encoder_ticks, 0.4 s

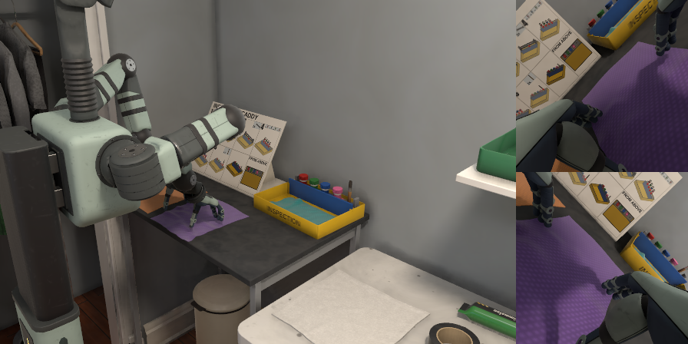R joints 101 -8 57 107 61 33 24, 413 58 31, -5 11 -99, 100 5 -4, 81, tips 13 -11 103, 18 89 104, 3 90 105, -11 90 102. L joints 122 26 5 131 0 42 -20, 410 217 30, -4 -12 -99, -100 -4 4, 81, tips 13 10 103, 18 -89 104, 3 -90 106, -11 -90 102. Torso joints 780. Base. Camera -347 -1096 757, 60 70 -38, 76 -65 0
3199,1957,2695,3270,2744,2429,2319,81,13,-11,103,18,89,104,3,90,105,-11,90,102,3437,2343,2107,3539,2051,2526,1817,81,13,10,103,18,-89,104,3,-90,106,-11,-90,102,780,0,0,2048

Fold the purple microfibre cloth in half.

3186,1964,2684,3235,2717,2411,2282,81,13,-11,103,18,89,105,3,90,105,-11,90,102,3420,2330,2116,3504,2062,2495,1833,80,13,11,103,18,-88,105,3,-90,105,-11,-90,102,780,0,0,2048
